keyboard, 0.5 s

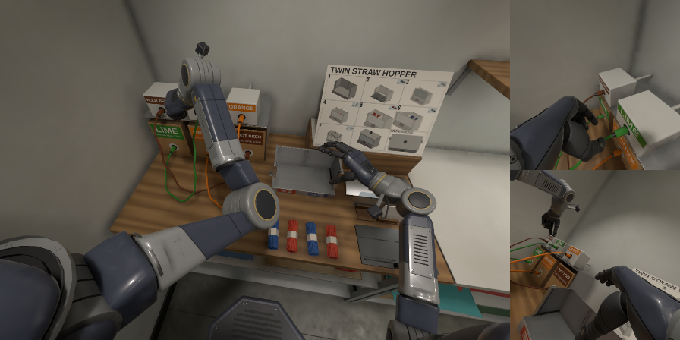R 233 471 406, -50 67 55, -34 -74 58, 96, tips 15 -12 123, 21 106 124, 4 106 125, -13 107 122, -28 104 102. L -212 369 549, 7 88 48, 99 0 -15, 14, tips 15 -27 124, 15 -68 125, 6 -43 74, -10 -40 66, -21 -39 59. Base. Camera 676, 0 77 63, 100 0 0

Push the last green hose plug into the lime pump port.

L> a6 r22 s40
